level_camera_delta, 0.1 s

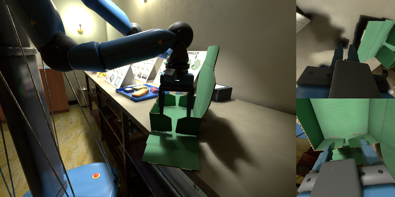R 86 189 432, 0 100 0, 98 0 -19, 74. L 179 249 832, -10 89 -44, -20 -45 -87, 16. Base. Camera 272, 0 32 95, 100 0 0

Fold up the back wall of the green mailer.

R496508500500500500501 L500501499500500500500 B500500500
